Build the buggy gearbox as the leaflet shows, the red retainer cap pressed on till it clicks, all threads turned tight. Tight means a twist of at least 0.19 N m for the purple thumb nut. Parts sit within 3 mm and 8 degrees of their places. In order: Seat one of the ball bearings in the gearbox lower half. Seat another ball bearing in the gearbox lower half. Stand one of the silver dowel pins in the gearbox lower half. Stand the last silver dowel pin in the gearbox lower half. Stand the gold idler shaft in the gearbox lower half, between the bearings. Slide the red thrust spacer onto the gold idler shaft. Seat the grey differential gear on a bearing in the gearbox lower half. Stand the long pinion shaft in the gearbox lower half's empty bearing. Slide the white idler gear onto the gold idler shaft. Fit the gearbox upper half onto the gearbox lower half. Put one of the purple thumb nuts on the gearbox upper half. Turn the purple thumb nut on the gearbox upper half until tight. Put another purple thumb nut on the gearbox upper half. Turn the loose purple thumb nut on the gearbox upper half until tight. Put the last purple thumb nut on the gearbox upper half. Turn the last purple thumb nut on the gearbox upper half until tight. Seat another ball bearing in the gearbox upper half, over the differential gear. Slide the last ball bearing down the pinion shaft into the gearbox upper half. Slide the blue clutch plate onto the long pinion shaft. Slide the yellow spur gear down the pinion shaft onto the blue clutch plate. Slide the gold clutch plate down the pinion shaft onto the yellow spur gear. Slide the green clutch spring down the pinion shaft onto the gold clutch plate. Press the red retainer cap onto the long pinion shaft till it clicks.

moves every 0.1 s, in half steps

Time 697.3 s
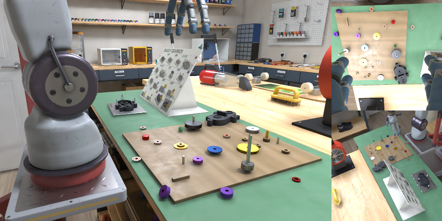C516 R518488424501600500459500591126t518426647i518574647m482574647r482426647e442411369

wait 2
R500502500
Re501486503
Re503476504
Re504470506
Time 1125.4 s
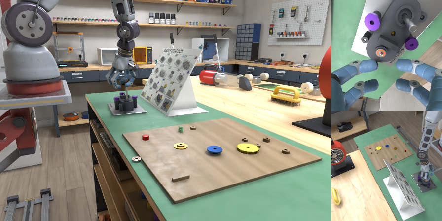C516 R453542519477594525438505422028t519478630i518522631m482522631r482478630e442397485

R525454381498476502500
R528474367498474502500
R530486361498470500500
R531496359498466500500
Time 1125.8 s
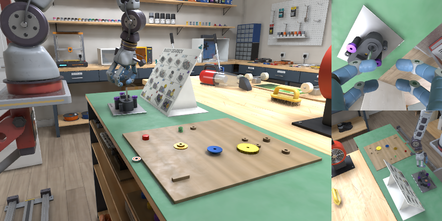C516 R458537495472594521451505413028t519478630i518522631m482522631r482478630e442391468

R531500357496464500500
R531502357496462500500
R529502357496462500500
R531502359496460500500
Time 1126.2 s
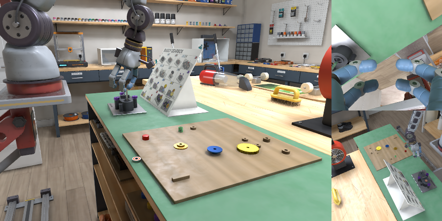C516 R465537460467594510479503402028t519478630i518522631m482522631r482478630e447392453

R533500358496460500500
R533502356498460500500
R533502356498460500500
R533504356496462500500
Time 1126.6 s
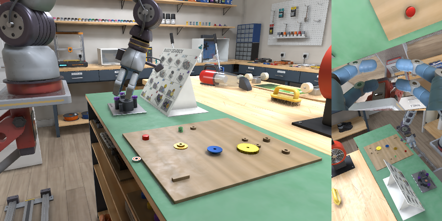C516 R472537430466594500507503400028t519478630i518522631m482522631r482478630e450394439

R533508358496464500500
R533518358496466500500
R534530360496468498500
R531550375498472498500
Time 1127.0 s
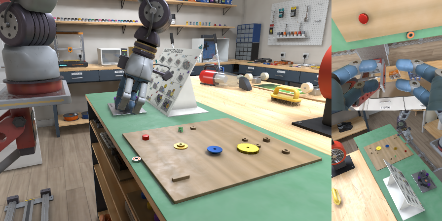C516 R478541400467594491529501404028t519478630i518522631m482522631r482478630e455399426

R525570397498476500500
R518578430498480500500
R509570463498486498500
R505550488498492498500
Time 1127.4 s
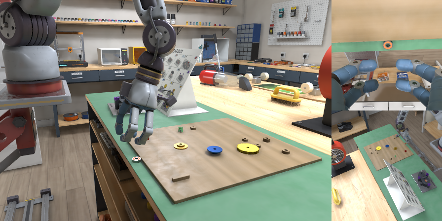C516 R481556387468594487540501408028t519478630i518522631m482522631r482478630e464410414

hold
R502506500
hold
hold
R500512500
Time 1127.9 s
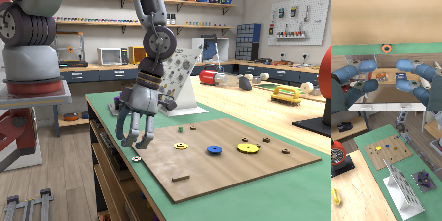C516 R482557387469594486541500409028t519478630i518522631m482522631r482478630e466412414

R500526500
R500538498
R500540498
R500536498
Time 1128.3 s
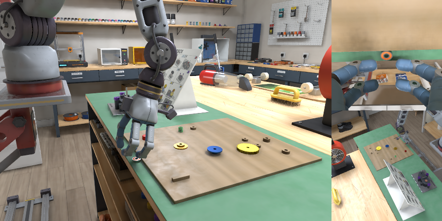C516 R481563387469594486541500409028t519478630i518522631m482522631r482478630e470418411

R500526500
R500514500
hold
hold
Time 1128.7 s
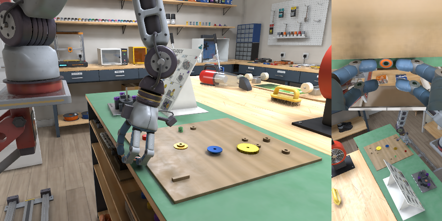C516 R482568387469594486541500409028t519478630i518522631m482522631r482478630e472420410

Rt500502500i500498499m500498500r500502500
Rt500505500i500494499m500495500r500505500
Rt500508500i500491500m500492500r500508500
Rt500510500i500490500m500490500r500510500
Rt500500499i500498499m500497499r500502499
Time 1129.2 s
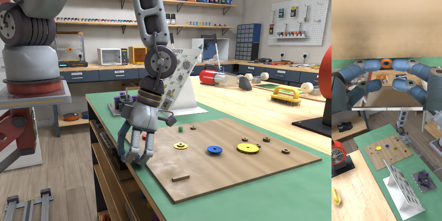C516 R482568387469594486541500409016t519484630i518516631m482516631r482484631e472420411

Rt500500499i500496497m500497498r500502498
Rt500500498
R500500500t500504499i500495498m500497498r500504498
R500498500m500496499r500504499
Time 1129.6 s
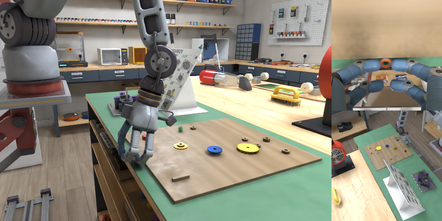C516 R482568387469594486541500409015t519484630i518515630m482512629r482487629e472420410

Rt500505499i500494498m500496499r500505499
R500496500t500506498i500492497m500496499r500504499
R500492500t500504498i500494498m500499500r500501500
R500486500m500501501r500499501
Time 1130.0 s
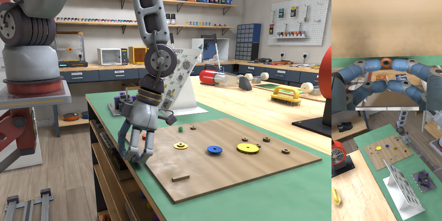C516 R482567387469594486541500409014t519485631i518515631m482508628r482492627e472419411

R500480500
R500478500
R500484500
hold
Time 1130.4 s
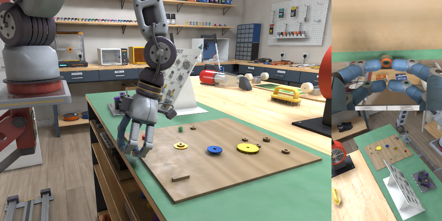C516 R482563387469594486541500409014t519485631i518515631m482509629r482491628e469416412

hold
hold
R500478500500498500500
R500454504
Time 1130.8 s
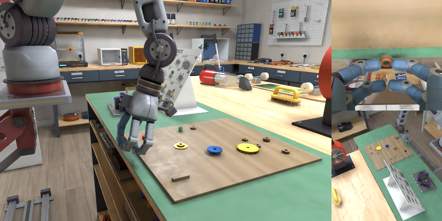C516 R481560387469594486542500409014t519485631i518515631m482509629r482491628e468415412

R496426520500496500500
R491412539500492500500
R486410570500490500500
R482424594500488500500i500493497m500499500
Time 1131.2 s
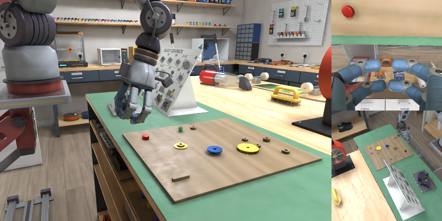C516 R480544395470594484546500411014t519485631i518515631m482509629r482491628e458402422

R476444615500486502500t500505498i500492496m500498499r500501499
R473464621502484502500i500491496r500502499
R475482627502484502500t500506497i500490495m500497498r500503498
R473492629502484500500t500507496m500497498r500503498
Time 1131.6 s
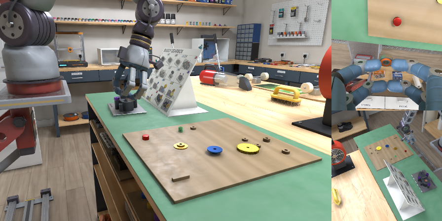C516 R475535423472594480557500418014t519485631i518515631m482507627r482493627e449393439

R474498631502484500500i500489494r500503498
R474500631502484500500
R476502631500484502500r500502499
R474502631502484502500
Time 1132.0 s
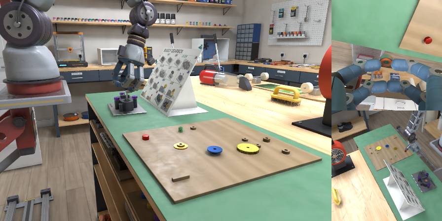C516 R469535451475594476567499426014t519485631i518515631m482507627r482493627e445391456

R474502631502484500500
R474502631502486500500
R476504633502488500500
R478506631502488502500
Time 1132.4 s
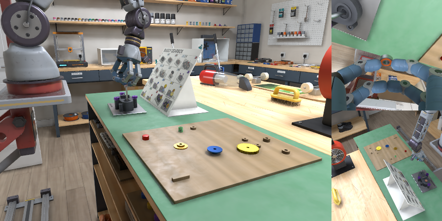C516 R464535478478594474574499433014t519485631i518515631m482507627r482493627e441392472

R477506621502490502500
R481510606502492500500
R485514580502496500500
R493518553502498502500
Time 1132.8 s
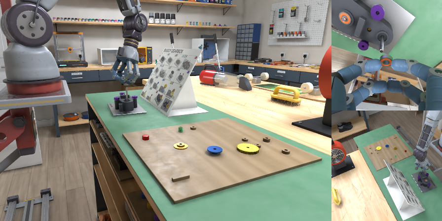C516 R460537498479594473578499437014t519485631i518515631m482507627r482493627e439395485

R496512524
Rt499505497i500492497m500501501r500499501
R500502500t499504497i500495498m500503502r500497502
hold
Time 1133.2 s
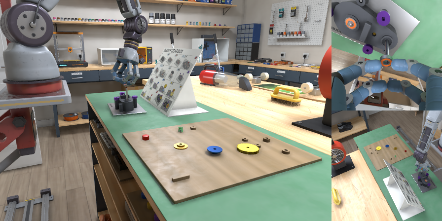C516 R460539500479594474578500437014t518485631i518515632m482508628r482492628e440396487

hold
hold
R502504500496500498500
R504506500494500499500
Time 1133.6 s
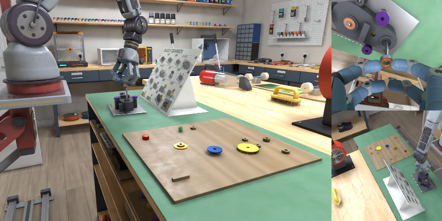C516 R460539500479594472578499437014t518485630i518515632m482509629r482490629e440396487

R504510500
R500510500498500500500
hold
R500502500
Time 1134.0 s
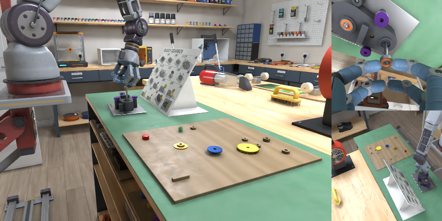C516 R460541500479593471578498437014t518485630i518515632m482509629r482490629e442398489

hold
hold
R500514500500500498500
R498530500500500496500
R498546500500500496500
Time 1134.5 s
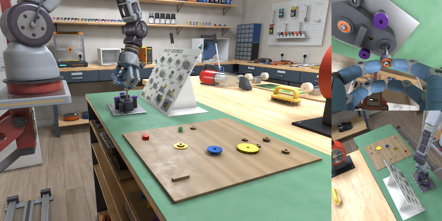C516 R460544500480594471578497437014t518485630i518515632m482509629r482490629e443400491

R498550500499500494500
R500544500497500494500t501503499i499494496
R498530500
R500516502500500498500
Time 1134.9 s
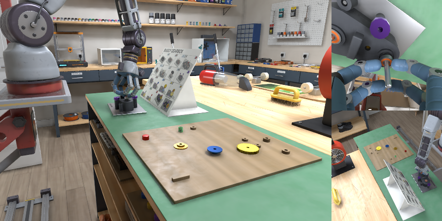C516 R460553500483594469578494437014t519485631i518515631m482509629r482490629e447405497

Ri499494497
Ri499495498
Ri499495498
hold
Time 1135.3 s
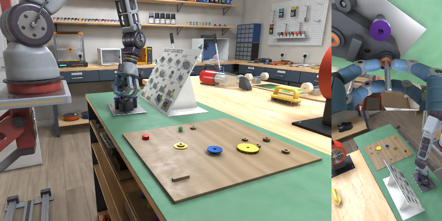C516 R460553500483594470578493437014t519485631i518515631m482509629r482490629e447406497

R500500498503500506500
R502500498507500511500
R504500498507500513500
R502500500505500514500
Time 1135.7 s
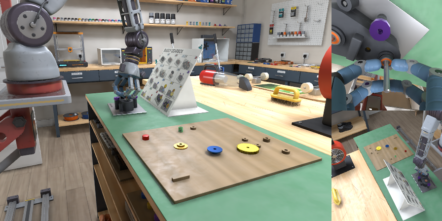C516 R460553500479594472578499437014t519485631i518515631m482509629r482490629e450406495

hold
hold
hold
hold
